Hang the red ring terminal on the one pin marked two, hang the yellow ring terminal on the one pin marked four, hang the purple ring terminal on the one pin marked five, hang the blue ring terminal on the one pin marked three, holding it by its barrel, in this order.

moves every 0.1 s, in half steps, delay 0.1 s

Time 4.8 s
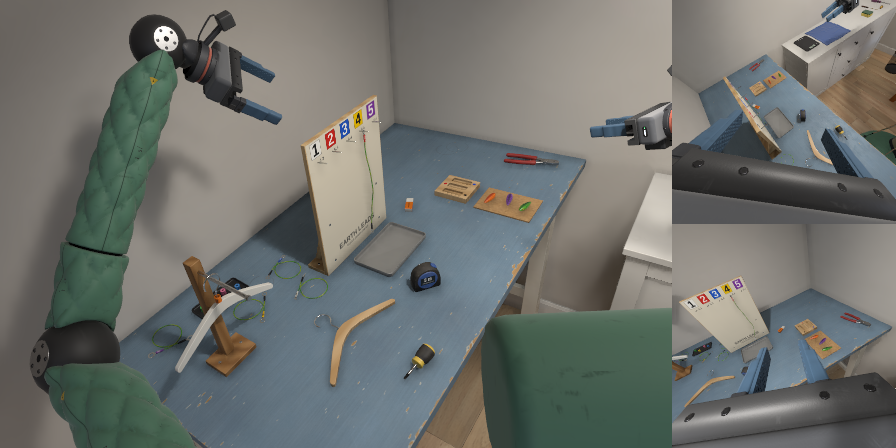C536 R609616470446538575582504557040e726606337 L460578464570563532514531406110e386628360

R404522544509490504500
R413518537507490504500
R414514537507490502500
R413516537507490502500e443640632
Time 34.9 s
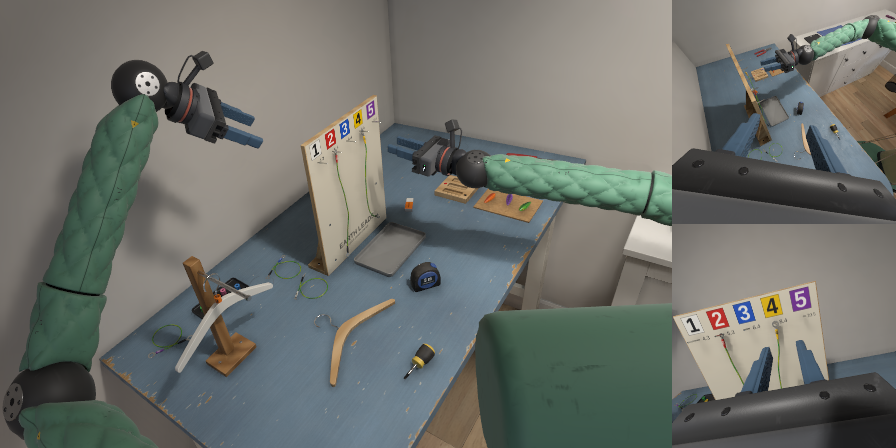C536 R519640521420494559559500580034e672642422 L447594460569563536533517407064e375639348

R577522503488500485500 L460540490476470488500
R571518502490500484503 L465538491478472487488
R568516501490500484500 L464538489478472487500
R564514500490500486500 L464538487476470488500
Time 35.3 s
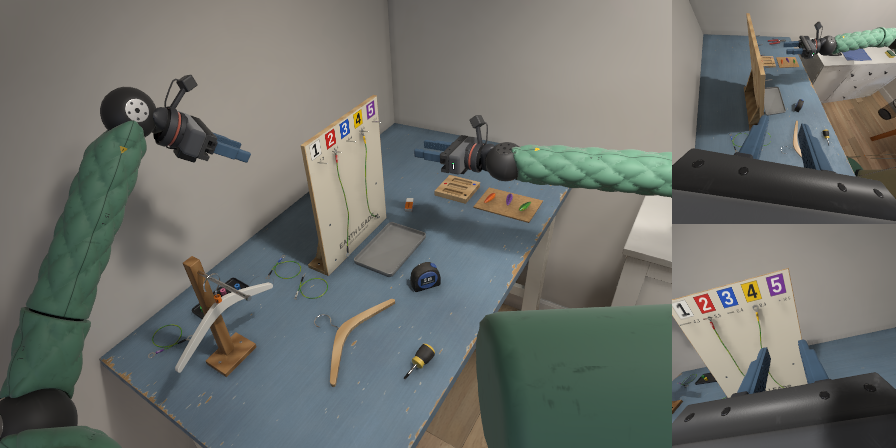C536 R535645521420507559560500580040e682627414 L439603458567563539552498415040e370643340

R560514499490500486500 L462536487476470488500
R560514499490500486500 L464536489476472488500
R558512499491500488500 L464538489478472487500
R556514502493500489500 L464540487478470487500
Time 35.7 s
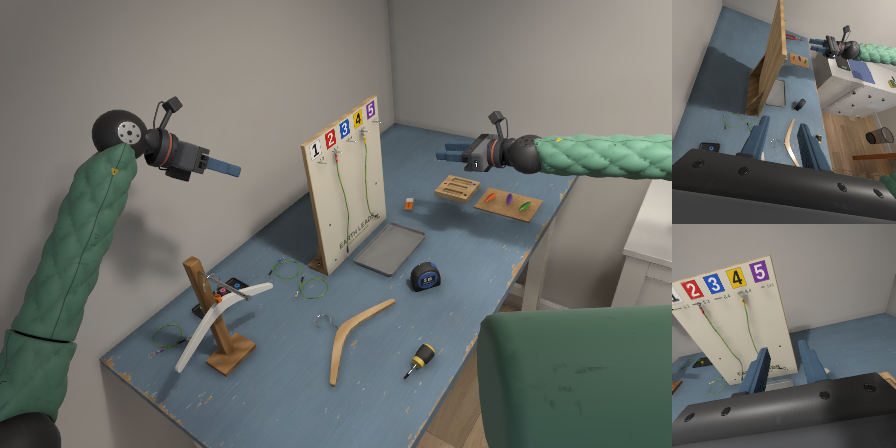C536 R549649521421519558559500580040e687614408 L432611457564564542568479429040e366646333

R546510501 L464538487478470487500
R537506499497500497500 L464538489476472488500
R520502499 L464538489476472488500
R508498498 L462540487476470488500
